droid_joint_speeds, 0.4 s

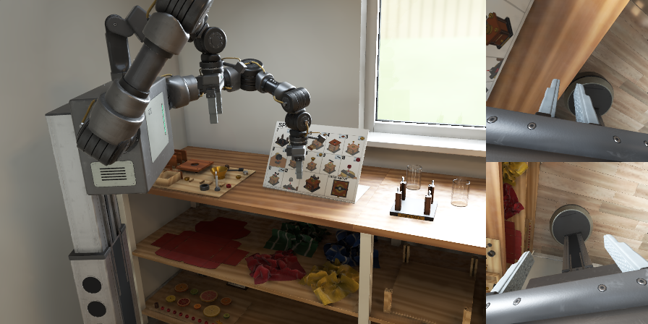R joints 142 7 -89 119 -65 47 -147, 312 -18 469, 0 0 -100, 0 -100 0, 110. L joints 98 35 -116 88 -69 8 -44, 563 310 149, 0 0 -100, -12 -99 0, 24. Torso joints 830. Base. Camera 487 -1281 755, -8 94 -33, 100 6 -6

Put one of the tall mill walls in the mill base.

[0.01, -0.01, 0.02, 0.01, 0.00, 0.00, 0.03, 0.00, 0.01, 0.02, 0.00, 0.04, 0.00, -0.01, 0.02, 0.78, 0.000, -0.044, 0.000, 0.023]
